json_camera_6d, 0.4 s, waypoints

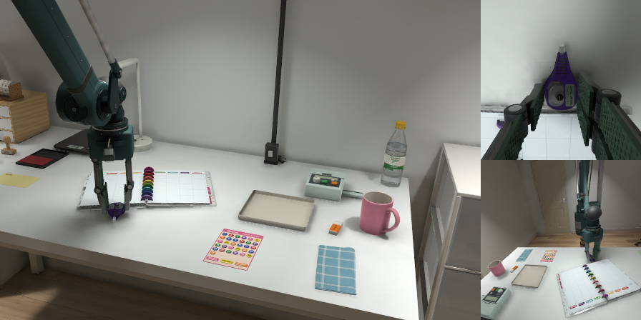R -339 112 1287, -4 92 39, -99 2 -15, 45. Camera 653, 4 -92 -38
{"arm": {"position": [-0.339, 0.112, 1.287], "rotation": [0.144, 0.390, -0.909, -0.989, 0.022, -0.147], "gripper": 0.045}}

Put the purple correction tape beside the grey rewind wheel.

{"arm": {"position": [-0.340, 0.122, 1.290], "rotation": [0.145, 0.385, -0.911, -0.989, 0.020, -0.149], "gripper": 0.061}}
